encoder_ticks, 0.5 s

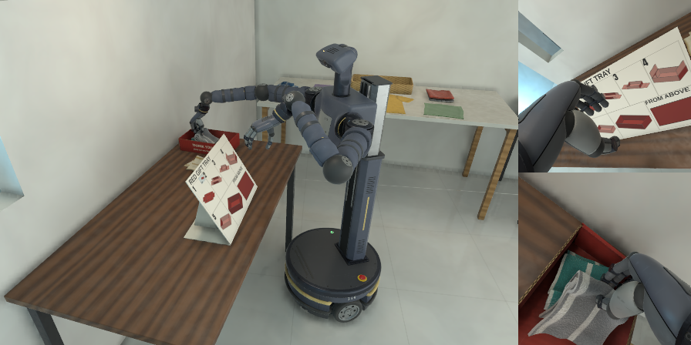R joints 83 54 -85 48 76 -65 30, 637 -552 856, -20 13 -97, 81 -53 -24, 9, tips 14 37 123, 21 60 125, 4 62 125, -13 57 122, -28 59 109. L joints 90 54 -55 130 73 -95 57, 460 171 1096, 13 -3 -99, -97 22 -14, 52, tips 15 -13 124, 21 -80 125, 4 -80 125, -13 -80 122, -28 -82 110. Torso joints 617. Base. Camera 753 1400 1703, -20 -84 -50, -97 24 -1
2987,2668,1078,2600,2916,1303,2390,9,14,37,123,21,60,125,4,62,125,-13,57,122,-28,59,109,3077,2663,1422,3522,2880,970,2695,52,15,-13,124,21,-80,125,4,-80,125,-13,-80,122,-28,-82,110,617,0,0,2048

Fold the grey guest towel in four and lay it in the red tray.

2970,2674,1076,2613,2867,1385,2427,0,16,44,121,20,55,123,4,61,124,-13,57,122,-28,59,109,3077,2663,1422,3522,2880,970,2695,52,15,-13,124,21,-79,125,4,-80,125,-13,-79,122,-28,-82,109,617,0,0,2048
